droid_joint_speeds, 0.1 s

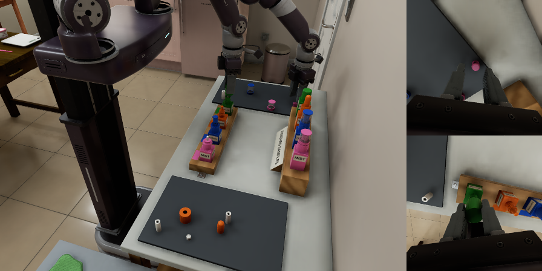R joints -48 37 50 59 0 34 -155, 354 133 127, 0 0 -100, 39 -92 0, 28. L joints 10 90 -4 47 0 46 -151, 595 285 49, 1 0 -100, 64 -77 1, 35. Torso joints 893. Base. Camera 524 -780 646, -22 75 -62, 96 29 1

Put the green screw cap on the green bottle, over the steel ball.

[-0.05, 0.09, 0.02, -0.03, 0.00, -0.07, 0.05, 0.79, 0.00, 0.00, 0.00, 0.00, 0.00, 0.00, 0.00, 0.63, 0.000, 0.000, 0.000, 0.00]
